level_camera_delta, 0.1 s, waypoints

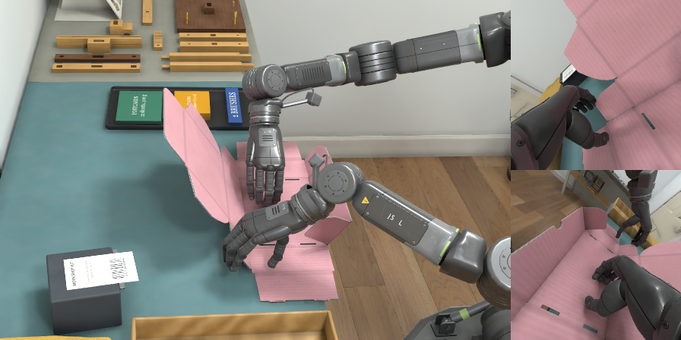R 81 925 1333, 0 100 -1, 9 -1 -100, 37, tips 16 23 123, 21 74 125, 4 76 125, -12 78 122, -27 80 109. L 44 905 1092, -17 98 -1, 98 18 10, 57, tips 15 -11 125, 21 -83 125, 4 -83 125, -12 -84 121, -28 -86 109. Base. Camera 1722, 3 55 84, 100 -5 0

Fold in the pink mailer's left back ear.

R501511502500500500506t499496501i500502501m500500501r500501500l500500500 L542494524500506506501t500499500i500500500m500500500r500501500l500500500 B501500500
